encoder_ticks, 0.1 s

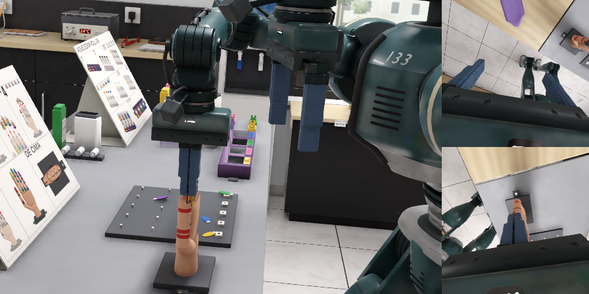R joints 103 -7 -98 66 106 -87 -2, 457 108 179, 0 -1 -100, 96 -27 0, 1. L joints -15 125 33 104 126 -94 30, 379 340 332, 0 0 -100, 0 -100 0, 110. Torso joints 354. Base. Camera 619 1072 512, -20 -94 -27, -98 19 7
3224,1966,937,2803,3254,1054,2027,1,1882,3470,2422,3234,3486,976,2393,110,354,0,0,2048

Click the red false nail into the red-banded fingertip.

3224,1966,938,2802,3254,1053,2027,20,1882,3470,2421,3234,3485,976,2394,110,355,0,0,2048
